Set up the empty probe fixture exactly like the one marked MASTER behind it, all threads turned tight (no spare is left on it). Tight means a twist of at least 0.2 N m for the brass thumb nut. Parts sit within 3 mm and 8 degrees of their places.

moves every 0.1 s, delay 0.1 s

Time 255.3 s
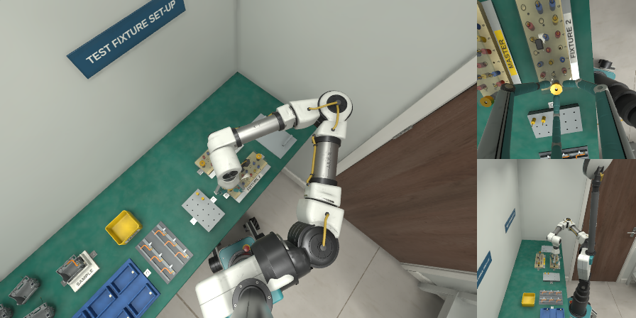C569 R490722306500600500532499405032t500478699i519512700m481511699e568643345

R499499499500429500500t500499500
R499499498500428501500e505507500
R500499499500428501500
R500499499500428501500
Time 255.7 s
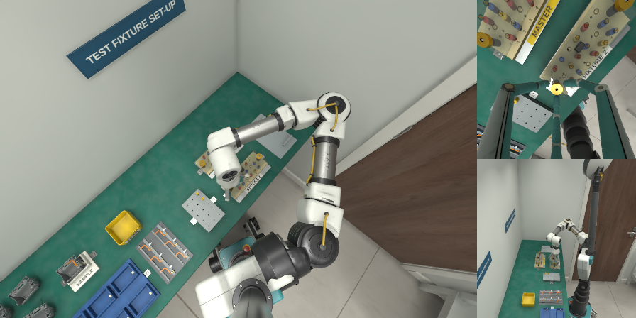C569 R490722305500600499592500460033t500477699i520512700m480511699e569644345

R500499499501429500500e504505500
R499499499501429500500
R499499498500429500500
R499499498500429500500e504506500
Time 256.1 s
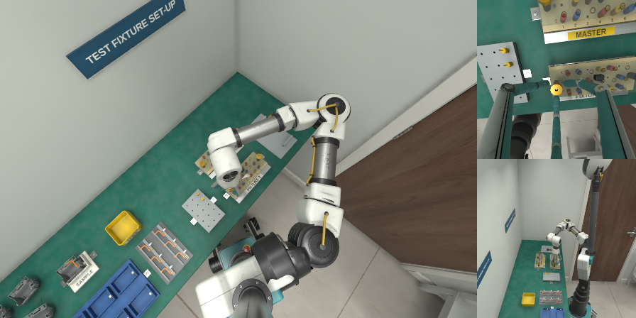C569 R490722306500600500592500540033t500477699i520512700m480511699e568646345

R500499499500429500500
R500499499500428500500
R500499499500428500500e504505499
R499499499500428500500
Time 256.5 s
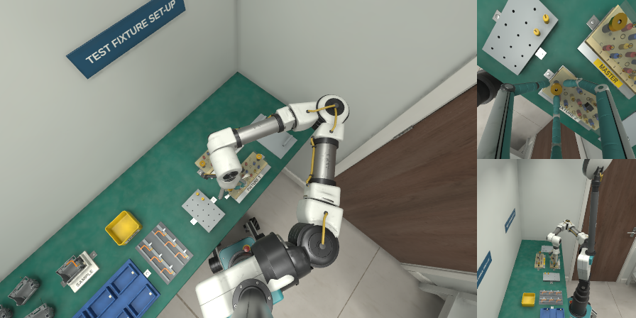C569 R490722306500600500532500595033t500477699i520512700m480511699e568647345

R499499499500429500500
R499499498500429500500e504506500
R500499498500429500500
R500499499500429500500e504503499
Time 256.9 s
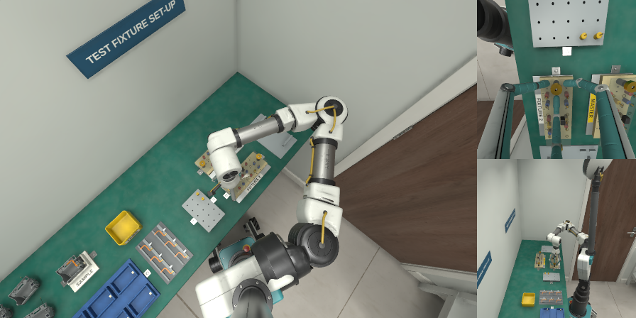C569 R490722306500600500452500588033t500477699i520512700m480511699e568649345

R500499499500429500500
R499500499500428500500
R499501499500432500500e504506500
R499501499500451500500
